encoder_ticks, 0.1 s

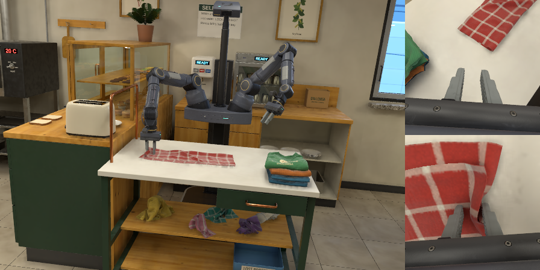R joints 29 70 22 60 -49 53 9, 601 -335 794, 3 3 -100, -2 -100 -3, 28. L joints 50 25 24 109 21 34 -101, 467 299 1000, 40 -50 -77, -78 -63 0, 25. Torso joints 591. Base. Camera 2503 169 1452, -96 -11 -27, -13 99 6
2375,2849,2301,2725,1495,2650,2151,28,2617,2337,2326,3284,2291,2440,898,25,591,0,0,2048

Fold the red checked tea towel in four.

2372,2850,2299,2730,1494,2645,2158,23,2617,2336,2326,3285,2292,2440,899,25,591,0,0,2048
